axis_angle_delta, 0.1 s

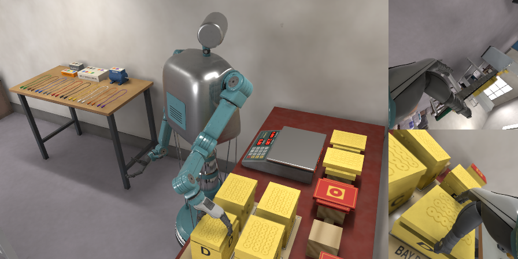R -335 -552 946, 1 -3 -100, 47 -88 3, 96, tips 14 -21 118, 21 109 122, 4 109 123. L -379 236 740, -92 2 39, 39 1 92, 96, tips 15 12 123, 21 -106 124, 4 -106 125. Base. Camera -810 -1246 1933, 43 72 -54, 83 -55 -7

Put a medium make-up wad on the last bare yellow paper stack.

right position: 0.0 0.0 -0.6; rotation: 0.12 0.98 -0.13 0.2; thumb: -0.1 0.3 0.1; index: 0.0 -0.9 0.3; middle: 0.0 -0.1 0.0
left position: 0.0 0.0 0.0
base: 0.0 0.0 0.0
